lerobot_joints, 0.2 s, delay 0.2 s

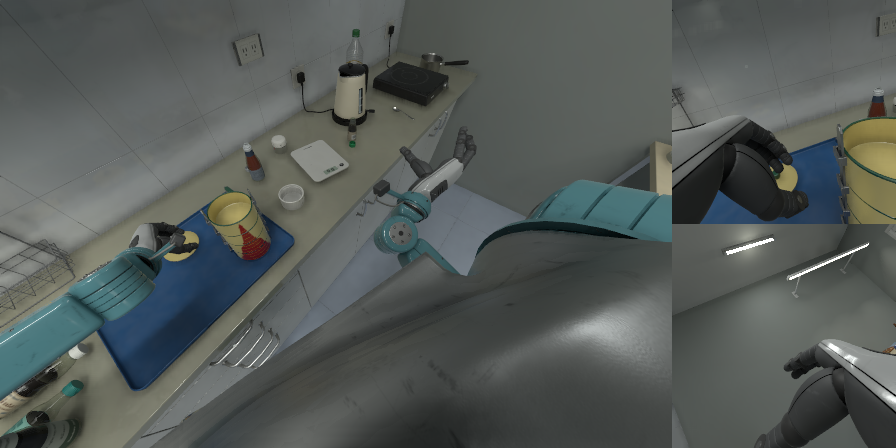R joints -22 14 -4 135 88 79 -34, 310 -436 1202, 81 -58 6, -55 -74 39, 96, tips 15 -12 123, 21 106 124, 4 106 125. L joints 59 41 -84 113 8 -66 115, 510 107 1036, 30 -41 -86, -92 -36 -15, 36, tips 15 -22 125, 21 -72 125, 4 -73 126. Torso joints 452. Base. Head -34 56. Camera 88 -40 1497, 47 -31 -83, -56 -83 0
{"right_j1.pos": -21.9, "right_j2.pos": 13.8, "right_j3.pos": -4.4, "right_j4.pos": 135.0, "right_j5.pos": 87.6, "right_j6.pos": 79.4, "right_j7.pos": -33.8, "right_grip.pos": 100, "right_thumb_x.pos": 15.0, "right_thumb_y.pos": -12.0, "right_thumb_z.pos": 123.1, "right_index_x.pos": 21.2, "right_index_y.pos": 105.6, "right_index_z.pos": 124.3, "right_middle_x.pos": 4.0, "right_middle_y.pos": 106.3, "right_middle_z.pos": 125.3, "left_j1.pos": 58.5, "left_j2.pos": 41.1, "left_j3.pos": -83.6, "left_j4.pos": 112.9, "left_j5.pos": 8.4, "left_j6.pos": -66.1, "left_j7.pos": 115.4, "left_grip.pos": 37, "left_thumb_x.pos": 15.4, "left_thumb_y.pos": -21.6, "left_thumb_z.pos": 124.6, "left_index_x.pos": 20.9, "left_index_y.pos": -71.8, "left_index_z.pos": 125.2, "left_middle_x.pos": 3.6, "left_middle_y.pos": -72.8, "left_middle_z.pos": 125.5, "t1.pos": 452.0, "forward.pos": 0.0, "left.pos": 0.0, "turn_left.pos": 0.0, "pan.pos": -34.0, "tilt.pos": 55.8}

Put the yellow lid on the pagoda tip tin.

{"right_j1.pos": -21.9, "right_j2.pos": 13.8, "right_j3.pos": -4.4, "right_j4.pos": 135.0, "right_j5.pos": 87.7, "right_j6.pos": 79.4, "right_j7.pos": -33.8, "right_grip.pos": 100, "right_thumb_x.pos": 15.0, "right_thumb_y.pos": -12.0, "right_thumb_z.pos": 123.1, "right_index_x.pos": 21.2, "right_index_y.pos": 105.6, "right_index_z.pos": 124.3, "right_middle_x.pos": 4.0, "right_middle_y.pos": 106.3, "right_middle_z.pos": 125.3, "left_j1.pos": 61.4, "left_j2.pos": 34.9, "left_j3.pos": -84.2, "left_j4.pos": 88.7, "left_j5.pos": 14.5, "left_j6.pos": -55.8, "left_j7.pos": 111.8, "left_grip.pos": 37, "left_thumb_x.pos": 15.5, "left_thumb_y.pos": -21.4, "left_thumb_z.pos": 124.6, "left_index_x.pos": 20.9, "left_index_y.pos": -72.6, "left_index_z.pos": 126.0, "left_middle_x.pos": 3.6, "left_middle_y.pos": -72.9, "left_middle_z.pos": 125.5, "t1.pos": 451.8, "forward.pos": 0.2, "left.pos": 0.0, "turn_left.pos": 0.0, "pan.pos": -34.0, "tilt.pos": 55.8}
